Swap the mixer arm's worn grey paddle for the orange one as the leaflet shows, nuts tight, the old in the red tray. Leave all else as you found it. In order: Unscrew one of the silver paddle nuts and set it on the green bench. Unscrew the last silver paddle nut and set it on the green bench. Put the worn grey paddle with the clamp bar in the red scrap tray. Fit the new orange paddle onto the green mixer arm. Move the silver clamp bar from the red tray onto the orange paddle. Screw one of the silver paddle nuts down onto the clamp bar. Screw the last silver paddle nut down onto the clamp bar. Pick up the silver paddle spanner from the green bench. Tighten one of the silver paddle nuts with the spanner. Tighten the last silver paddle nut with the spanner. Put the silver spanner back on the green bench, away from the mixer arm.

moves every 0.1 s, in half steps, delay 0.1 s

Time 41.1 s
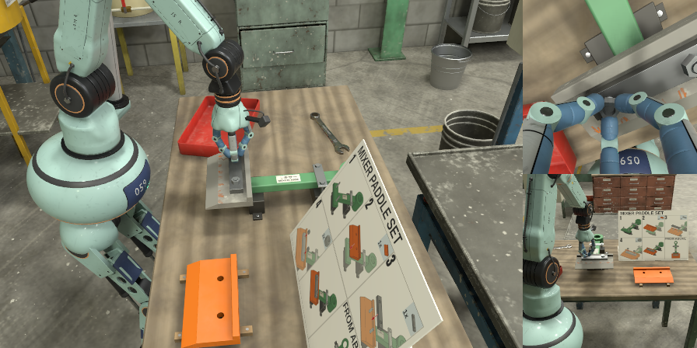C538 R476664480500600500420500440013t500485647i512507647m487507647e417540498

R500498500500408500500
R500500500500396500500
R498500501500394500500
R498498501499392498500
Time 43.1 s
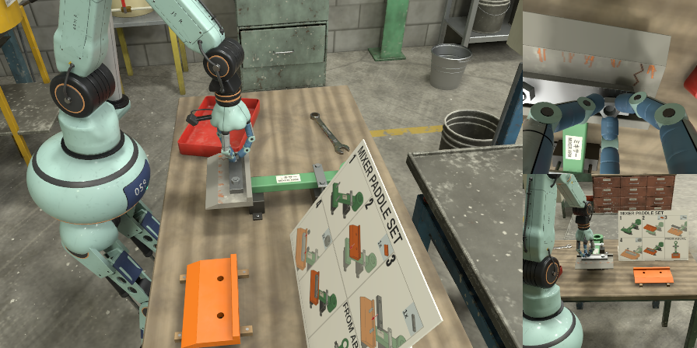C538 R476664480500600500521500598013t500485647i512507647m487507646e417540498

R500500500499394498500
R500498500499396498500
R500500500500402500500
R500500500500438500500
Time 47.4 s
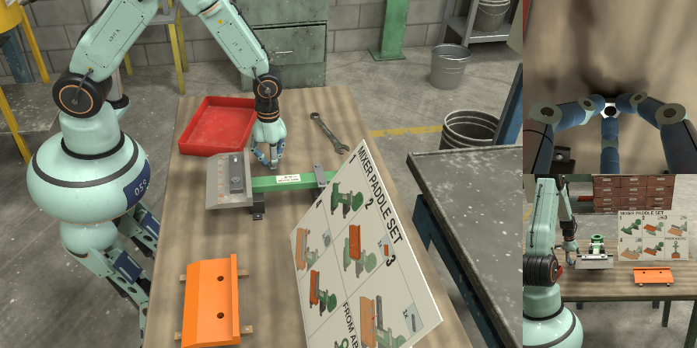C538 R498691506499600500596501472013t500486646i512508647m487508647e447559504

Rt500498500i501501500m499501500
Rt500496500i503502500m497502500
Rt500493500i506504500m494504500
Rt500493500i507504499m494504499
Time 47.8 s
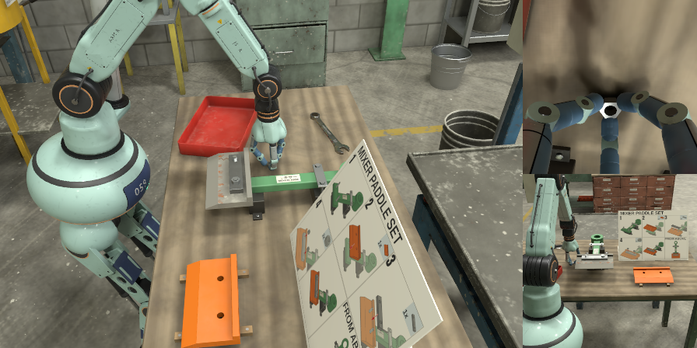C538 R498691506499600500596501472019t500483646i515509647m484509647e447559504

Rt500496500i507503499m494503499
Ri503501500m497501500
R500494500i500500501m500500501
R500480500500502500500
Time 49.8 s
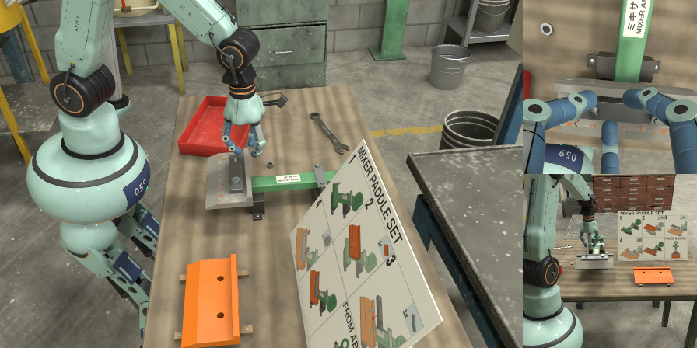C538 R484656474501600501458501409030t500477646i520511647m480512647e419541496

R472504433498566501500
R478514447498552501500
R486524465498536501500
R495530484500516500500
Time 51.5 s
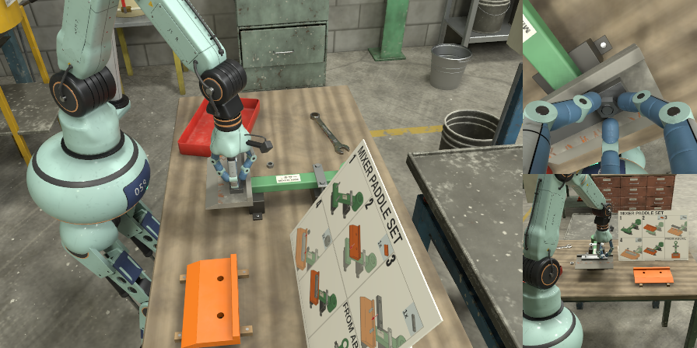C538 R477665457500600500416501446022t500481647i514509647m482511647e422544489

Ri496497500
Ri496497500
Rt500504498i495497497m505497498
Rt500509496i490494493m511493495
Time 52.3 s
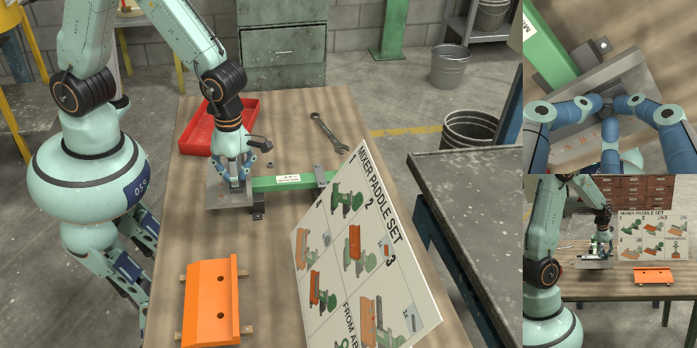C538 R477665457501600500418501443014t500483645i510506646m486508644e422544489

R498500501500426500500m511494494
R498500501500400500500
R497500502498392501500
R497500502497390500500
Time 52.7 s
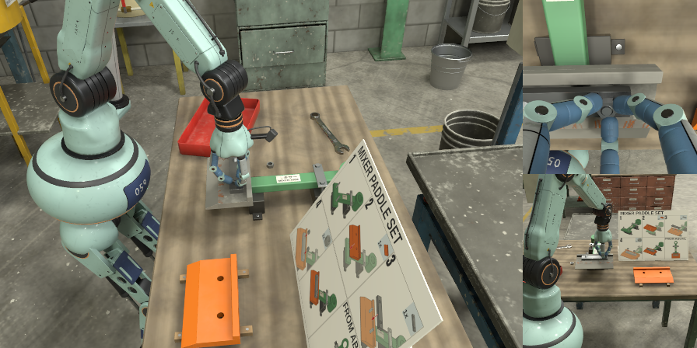C538 R478665457500600500472500404013t500483645i510506646m487508644e423544489

R496500501500388500500
R496500501500390500500
R494500499500390500500i486491491m511495494
R494500499500390500500
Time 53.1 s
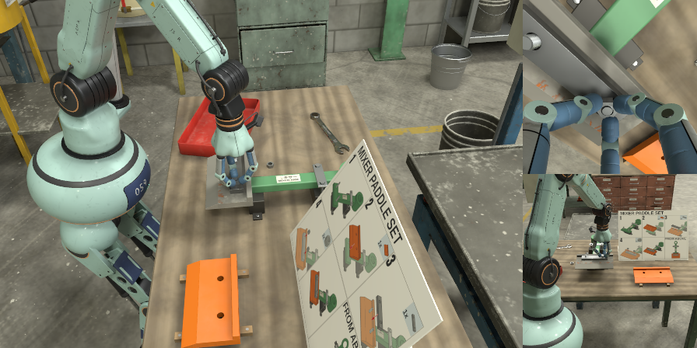C538 R478665458500600500552500414014t500483645i511506646m487508644e423544489

R494500499498390501500
R495500496498390501500
R495500496500390500500
R496500495500390500500m509493495
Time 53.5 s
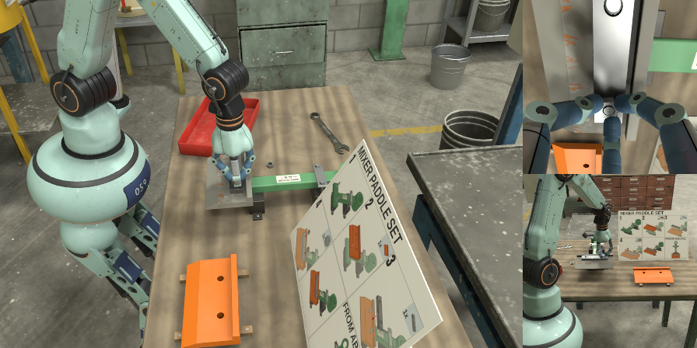C538 R478665458499600500595501469014t500484645i512507646m488510644e423544490

R496500495499390498500
R496500495497388500500
R498500494497390500500t501508496m509492494
R498500494500390500500
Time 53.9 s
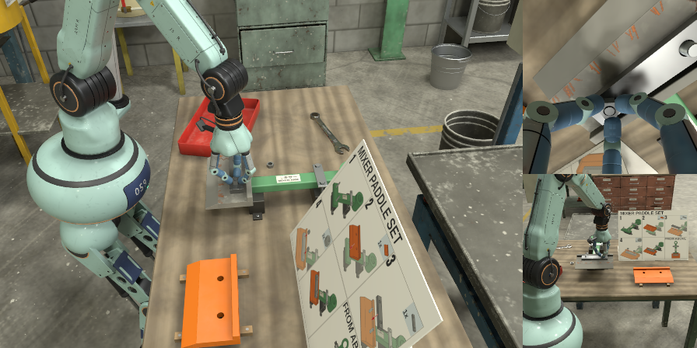C538 R477665458500600500582500557014t500485645i512508646m488510644e422544490

R498500494500392500500
R499500496497392500500t501508497i484488490
R501500494497390500500
R501500494499390498500
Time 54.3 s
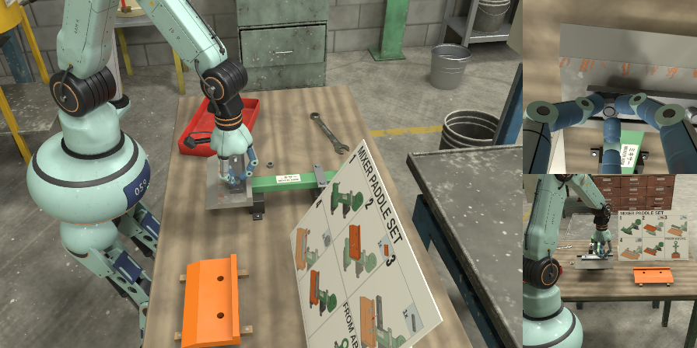C538 R477665458500600500515500599014t500485645i511508646m487510644e422544490

R501500494499390498500
R502500496499392498500
R502500496497390500500
R502500496497406500500
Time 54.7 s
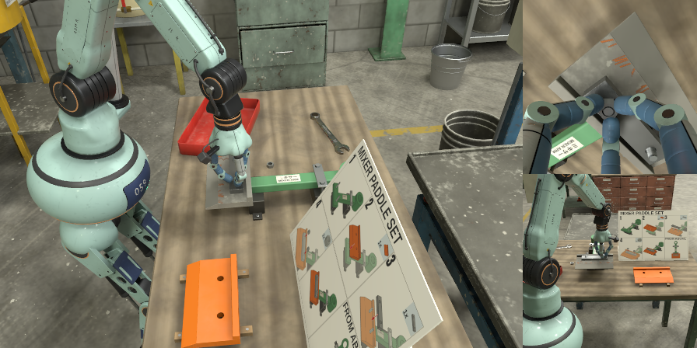C538 R477665458500600500447500585014t500485645i510507646m486509645e422544490

R503500498500448500500
hold
Rt501509496i485489490m512494494
R502500499
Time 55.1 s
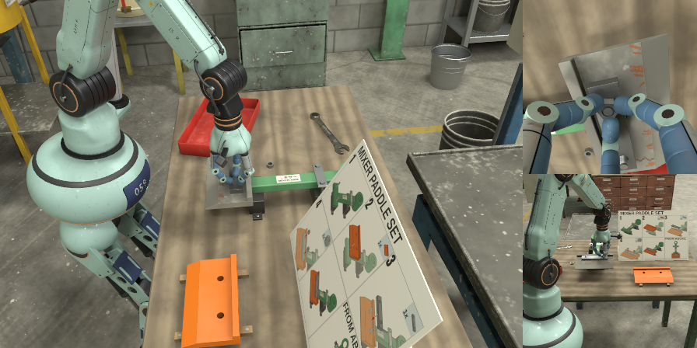C538 R477665458500600500422500563014t500484646i510507646m486509645e422544490

Rt501505497i491493494m507496496
R502500499499504498500t500501499i498499499m501499499
R502500499500512500500t500498500i501501500m498501500
R502500499500524500500t500496500i503502500m497501500
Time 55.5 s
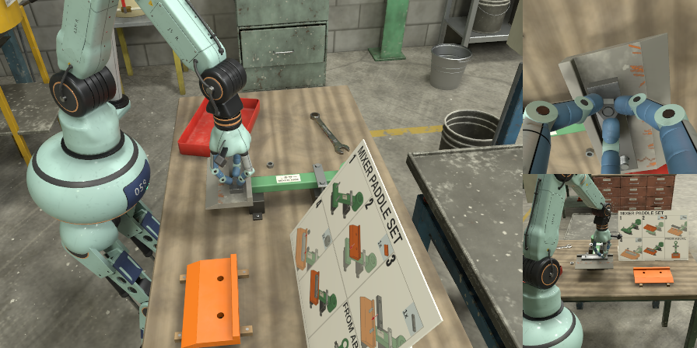C538 R477665458500600500424501565016t500483645i511508646m485510645e422544490

R502500499500542500500i503501500m497501500
R500500500500572500500
R500500500500594500500
R500500500500604500500m502499500
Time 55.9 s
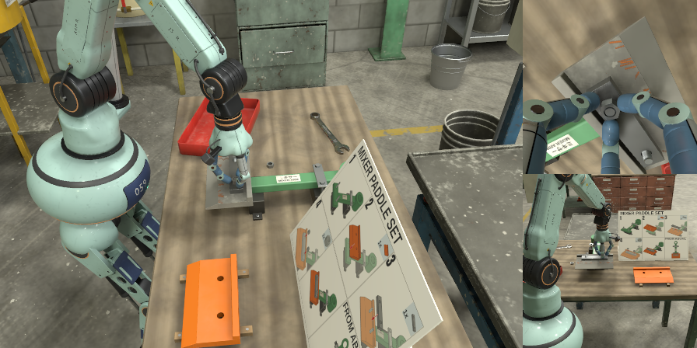C538 R477665458500600499457501590022t500480645i514509646m482511645e422544490

R500500500501604502500m502499500
R500500500503602500500m502499500
R500502500502602499500
R500500500500606500500
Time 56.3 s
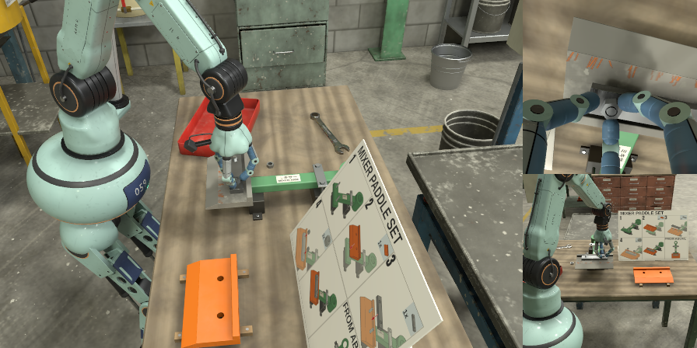C538 R477665458500600500541500591022t500480645i515509646m484511645e422544490

R500500500501604502500
R502500499501602502500i498501499
R502500499500604500500m501499499
R502500499500604500500
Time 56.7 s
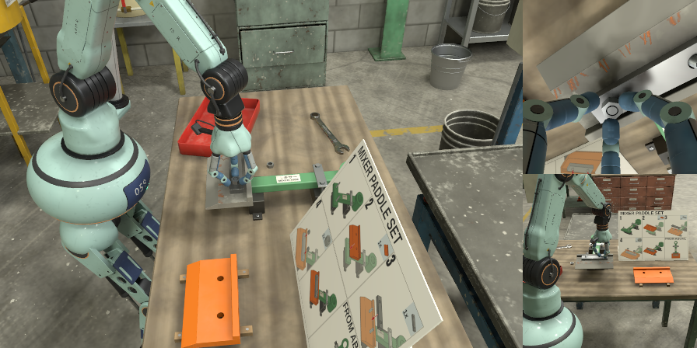C538 R477665458499600500594501535022t500480645i516510646m484510645e422544490

R500500500500604500500i497500499
R500500500502606499500
R500500500502604499500i496500498
R499500498501604502500
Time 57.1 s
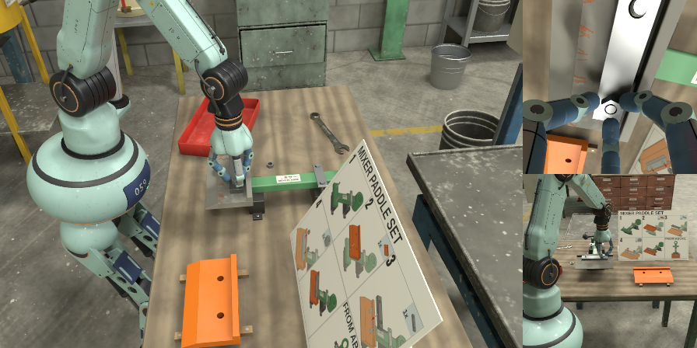C538 R477665458500600500595500468022t500480645i515511646m485510644e422544490

R499500498501604502500
R500500500500604500500i497498499
R500500500500602500500
R499500498502604499500
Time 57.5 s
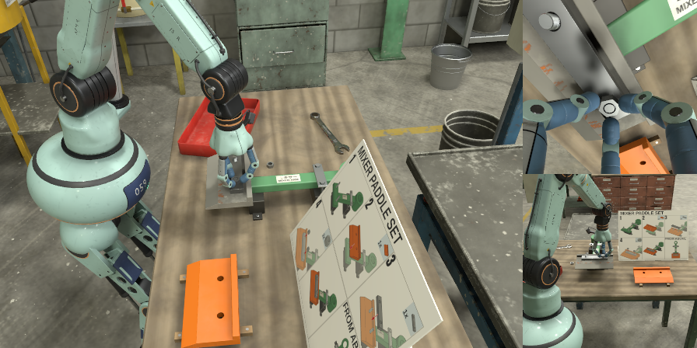C538 R477665458500600500545500411021t500480645i514510646m485510644e422544490

R499502498502604499500
R500500500500602500500m500500501
R498500501501604502500i499499500
R498500501501604502500i500499500
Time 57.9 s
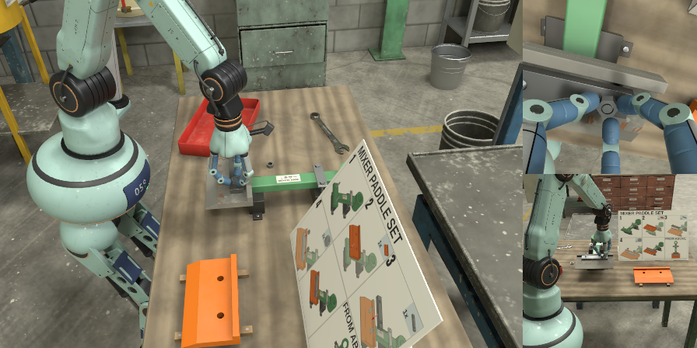C538 R477665457500600500470500405020t500480646i512509645m485510645e422544489

R500500500500606500500
R500500500500604500500
R500500500500588500500i500501500
R500500500500546500500i501501500
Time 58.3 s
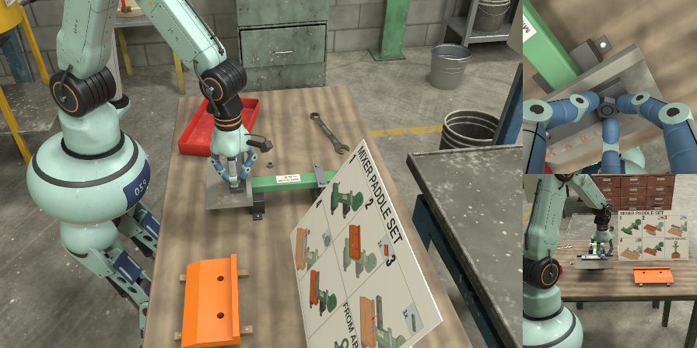C538 R477665457500600500412500452020t500480646i513509645m485510645e422544490

hold
R500500500500502500500
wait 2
Rt500503501i499498501m501498501
hold
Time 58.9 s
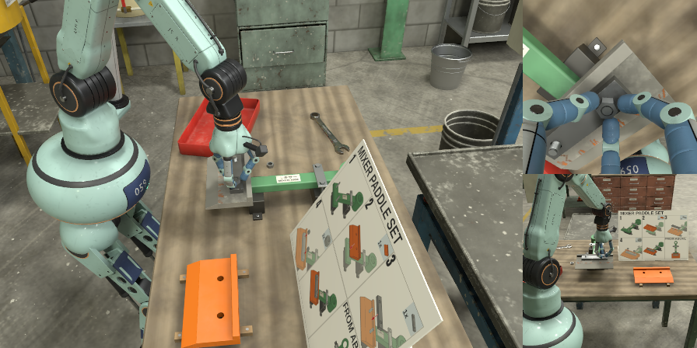C538 R477665457500600500407500465021t500480646i514510645m485510645e422544490

Rt500503501i498498501m502498501
Rt500499500i497497500m499500500
Ri496497500
Ri498499500
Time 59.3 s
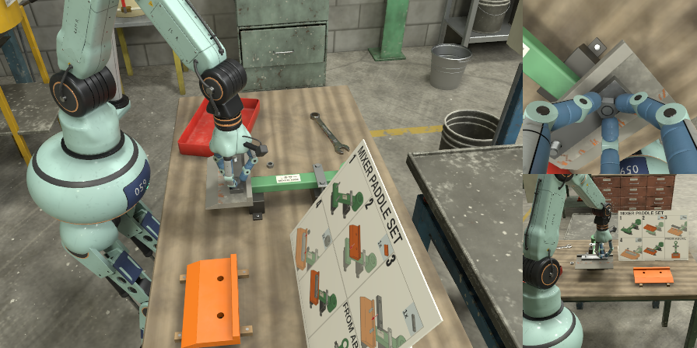C538 R477665457500600500407500464018t500481647i511507647m484509646e422544490

Rt500505498i496497497m505497498
Rt500508497i493496495m509495496
R501500502500494500500m509495496
R501500504500480500500t500508497i491495495m510494496
R502500506500458500500t500509497i489493494m511493495
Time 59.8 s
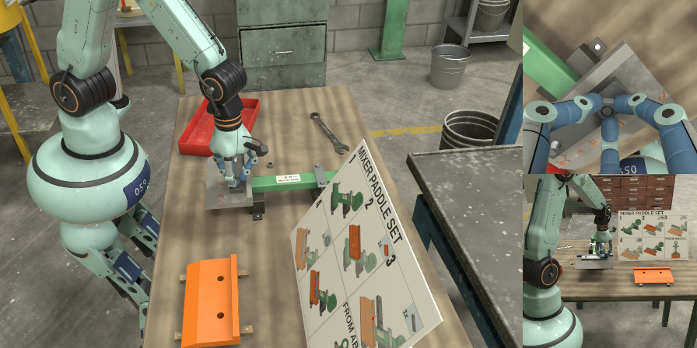C538 R477665457500600500408500461015t500483646i511507646m486509646e422544490

R501500504500426500500i488492493m511493494
R500500503500404500500t500509496i486491491m512491493
R500500503500396500500t500511495i484490490m514490492
R500500503500394500500i483490489m514490491
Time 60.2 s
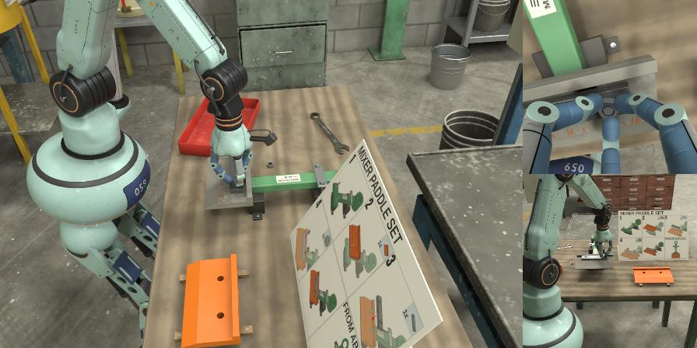C538 R478665458500600500444500417014t500484646i511507646m487509646e422544490

R500500503500394500500
R498500504500394500500
R497500502500396500500
R497500502500394500500i485491491
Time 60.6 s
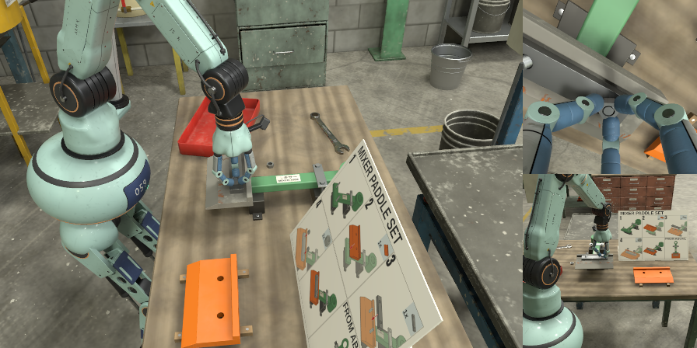C538 R478665458500600500518500402013t500484646i511507646m487509646e422544490

R497500502500394500500
R498500501500392500500i484490490
R497500500499394498500
R497500500499394498500
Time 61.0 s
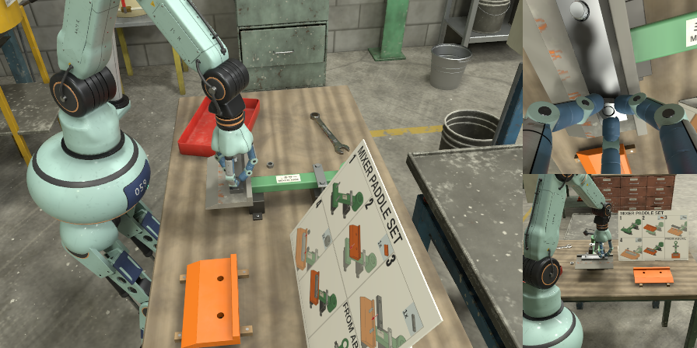C538 R478665458500600501583501444013t500484646i511507646m487509646e423544490

R497500500498396501500
R497500500498394501500
R499500498500396500500
R499500498500396500500
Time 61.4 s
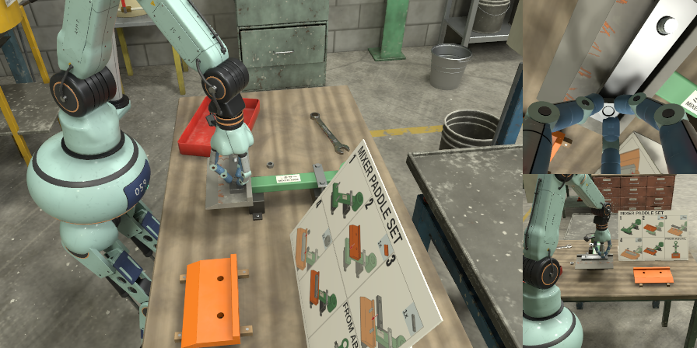C538 R478665458499600500598501519013t500484646i511507646m487509646e422544490

R499500498499396498500
R499500498499394498500
R500500497499396498500
R500500497497396500500
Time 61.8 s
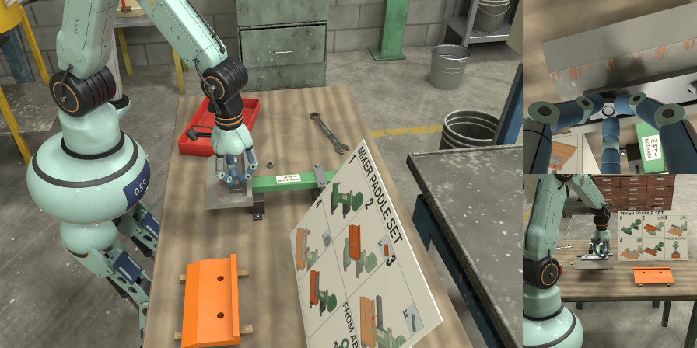C538 R477665458500600500556500583013t500484646i511507646m487509646e422544490

R500498497497396500500
R502500499500394500500
R502500499500396500500
R502500499499396498500
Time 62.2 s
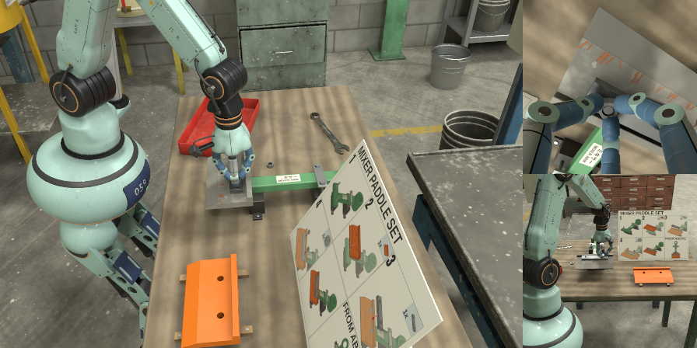C538 R477665458500600500482500598013t500484646i511507646m487509646e422544490

R503500500499394498500
R503500500500410500500t501511494i484491490m515491491
R503500500500452500500
hold
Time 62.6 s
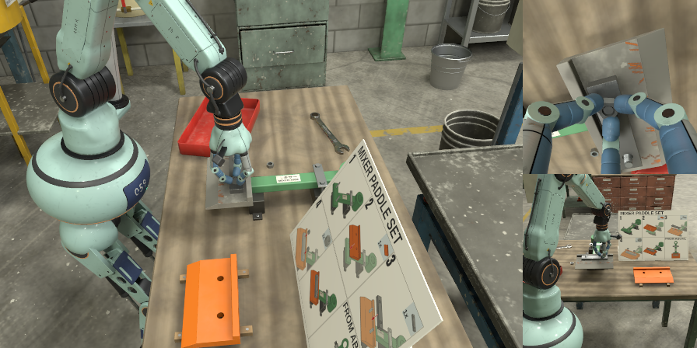C538 R477665458500600500423500563013t500484646i511507646m487509646e422544490

Rt501511495i485492491m514491492
hold
Rt501507497i490495495m509494495
R503500500500504500500t500501499i498499499m502499499
R503500500500512500500t500498500i501501500m499501500
R501500502500526500500t500496500i503502500m497501500
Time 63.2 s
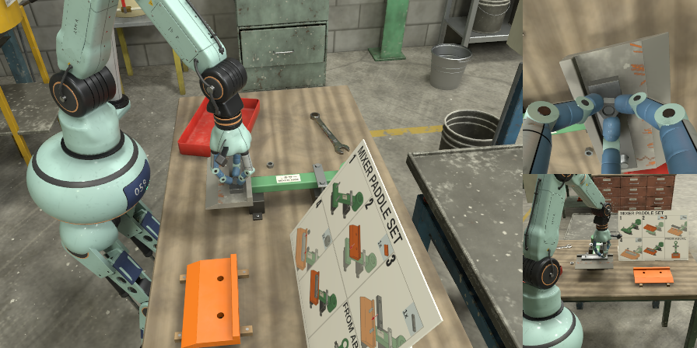C538 R477665458500600500423500563015t500484646i512507646m487510646e422544490

R501500502500544500500t500496500i503502500m496501500
R501500502500572500500
R500500500500596500500t500499500
R500500500500602500500
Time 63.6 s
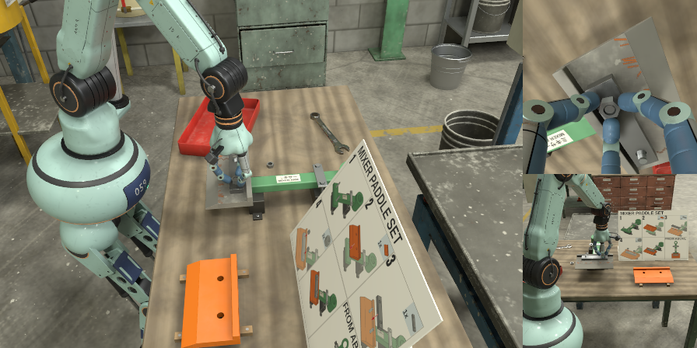C538 R478665458500600499449501586023t500480646i516509647m484511646e422544490

R500500500503604500500
R500500500503606500500t500499500i503501500m499500500
R500500500500602500500
R500500500500604500500t500499501i503501500m498500501
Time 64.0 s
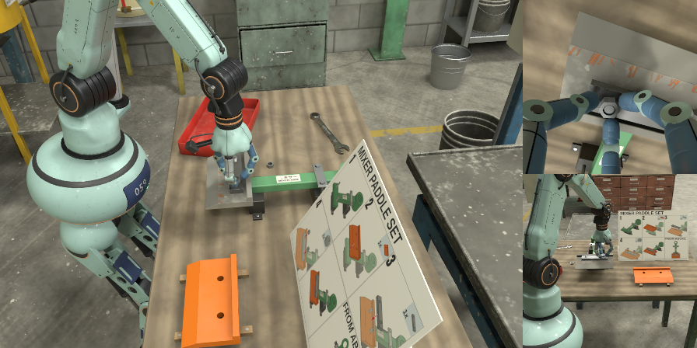C538 R477665458500600500533500594025t500479646i517510647m483511646e422544490

R500500500501604502500t500499501
R500500500501604502500
R502500499500604500500
R500500500500604500500
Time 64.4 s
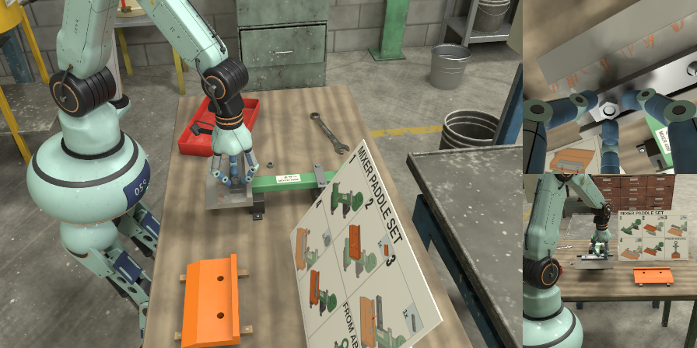C538 R477665458499600500585501553028t500478647i519511647m481511647e422544490

R500500500502604499500
R500500500502602499500
R500500500501602502500
R500500500501604502500
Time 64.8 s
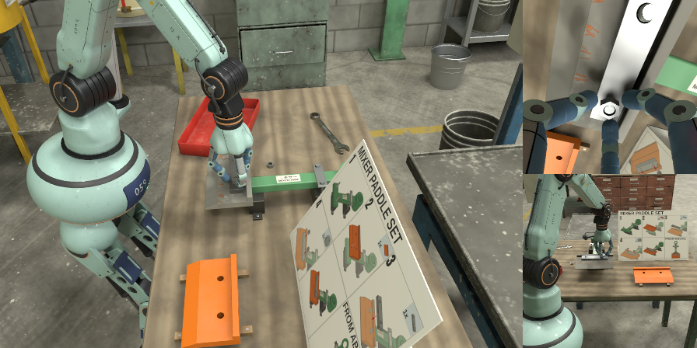C538 R478664458500600500597500477028t500478647i519511647m481512647e422544490

R500500500500604500500
R500500500502606499500
R500500500502604499500
R500500500500602500500
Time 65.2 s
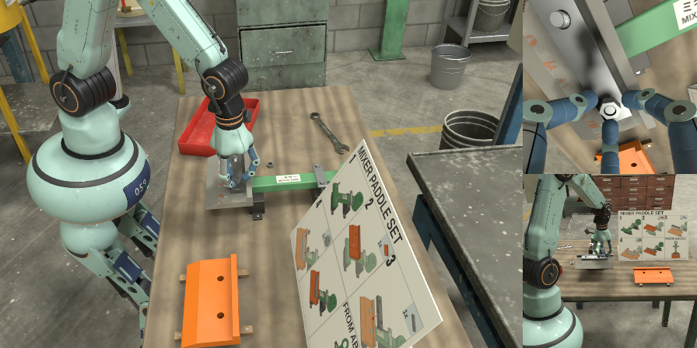C538 R478664458500600501553500415028t500478647i519511647m481511647e422544490

R500500500501604502500
R500500500501604502500
R500500500500604500500
R500500500500604500500
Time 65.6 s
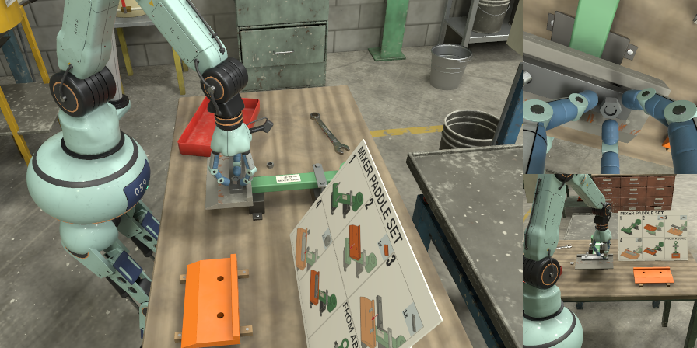C538 R478664458500600501479501402028t500478647i519511647m481511647e422544490

R500500500500606500500
R500500500500604500500
R500500500500588500500
R500500500500548500500
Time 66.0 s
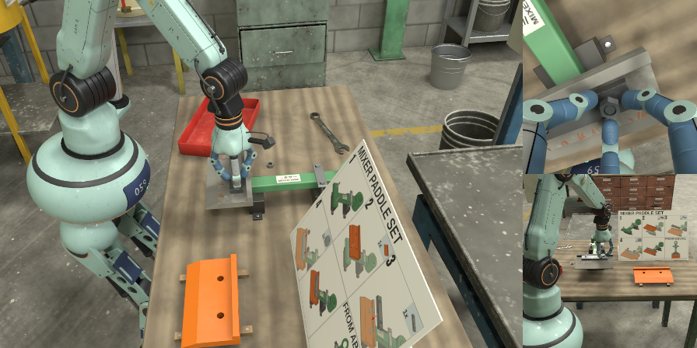C538 R478664458500600500412500452028t500478647i519511647m481511647e422544490

hold
hold
Rt500504500i497498500m504498500
R500500500500500500500t500506500i495497500m505497500
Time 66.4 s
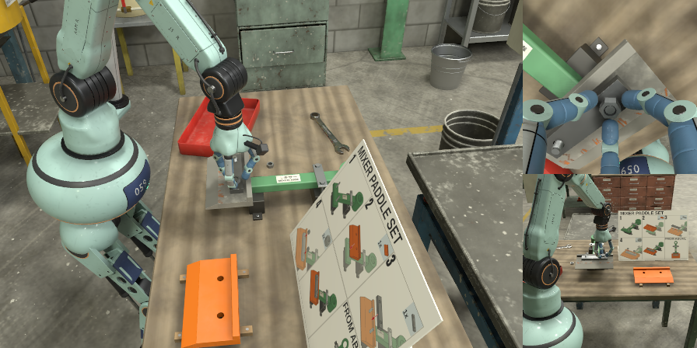C538 R478665458500600500407500464028t500478647i519511647m481511647e422544490

Rm505497500
Rt500506500i495497500m505497500
Rt500505500i495497500m505497500
Rt500502499i498499499m502498499
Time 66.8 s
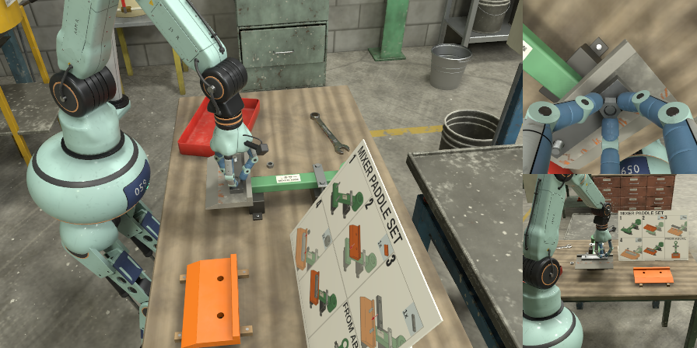C538 R478664458500600500407500464016t500484647i514508647m486509648e422544490

Rt500506496i492495495m509495494
Rt500511494i486492491m515491491
Rt500513493i483491490m517490489
R500498500500488500500
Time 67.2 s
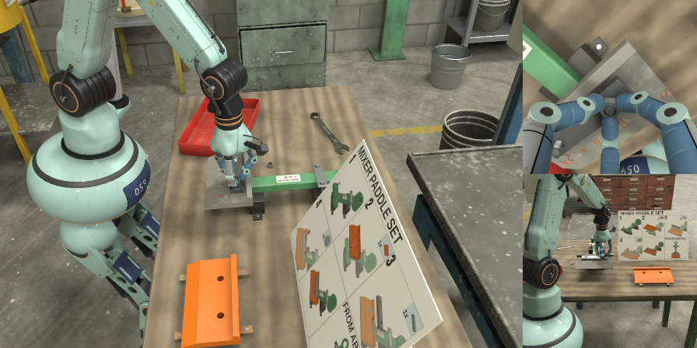C538 R478665458500600500407500464014t500485646i513507646m487508647e422544490

R498498501500470500500
R498498501500442500500
R500498500500414500500
R500498500500398500500
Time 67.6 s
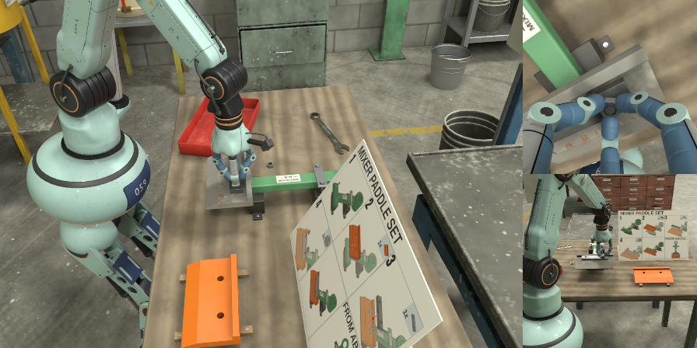C538 R478665458500600500423500437013t500486646i513508646m487508646e422544490

R500498500500396500500
R500498500499394498500
R500498500499394498500
R500498500500398500500
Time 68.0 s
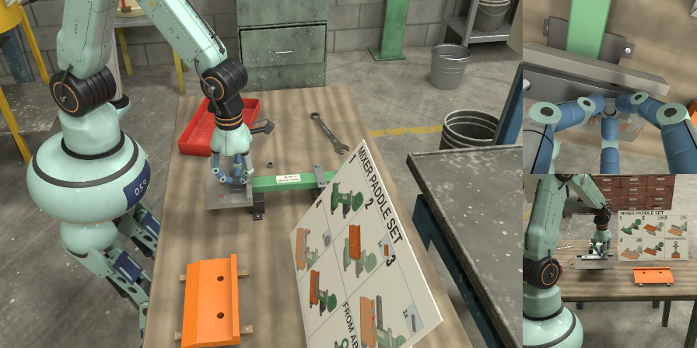C538 R478665458500600500489500401013t500486646i513508646m487507646e422544490

R500498500500394500500
R500498500500396500500
R500498500499394498500i485490491
R500498500499396498500
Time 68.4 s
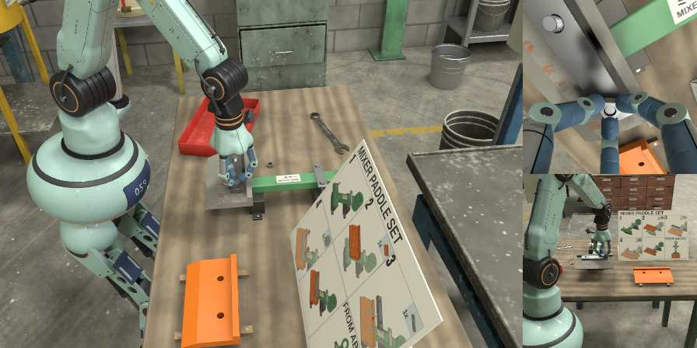C538 R477665458500600501563501422013t500486646i513508646m487507646e422544490

R500498500498394501500
R500498500498396501500
R500498500500394500500
R500498500500396500500
